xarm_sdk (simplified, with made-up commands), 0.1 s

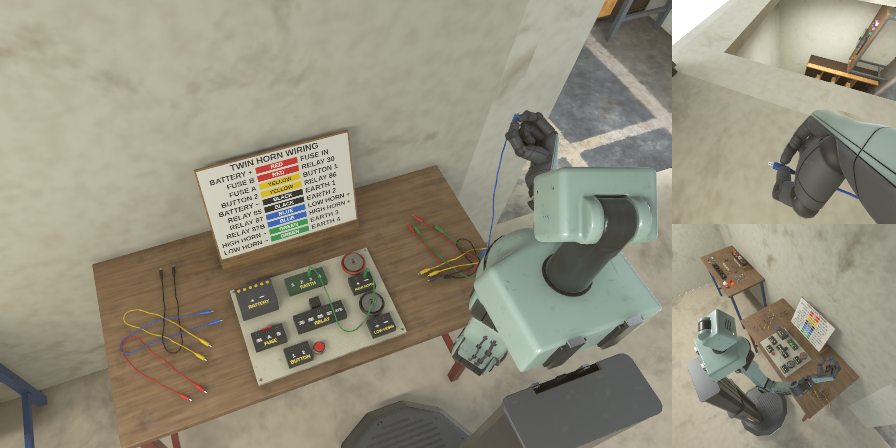R 496 -261 686, 78 48 39, 52 -85 0, 0, tips 21 40 130, 25 64 131, 9 54 75, -14 52 67. Base. Camera -202 447 1574, 52 -21 -83, -34 -94 3
arm.set_servo_cartesian([496.3, -260.9, 686.4, 0.2, -66.8, -148.7])
arm.set_gripper_position(0)
arm.move_thumb(20.7, 40.4, 130.0)
arm.move_index(24.9, 63.8, 130.7)
arm.move_middle(8.5, 54.4, 75.4)
arm.move_ring(-13.6, 52.1, 67.4)
base.move(0.0, 0.0, 0.0)

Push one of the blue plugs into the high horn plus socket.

arm.set_servo_cartesian([498.3, -264.0, 734.4, -0.4, -67.0, -148.2])
arm.move_thumb(23.3, 51.2, 124.5)
arm.move_index(27.7, 54.0, 124.5)
arm.move_ring(-13.6, 51.6, 67.8)
